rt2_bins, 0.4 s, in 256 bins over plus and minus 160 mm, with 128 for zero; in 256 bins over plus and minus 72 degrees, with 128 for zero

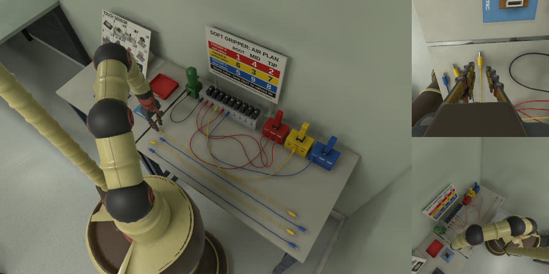R 295 537 906, 0 0 -100, 95 30 0, 27. Base. Camera 109 -364 2135, 24 47 -85, 81 -57 -9

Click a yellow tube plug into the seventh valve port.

0 127 128 119 128 128 128 202 128 128 128
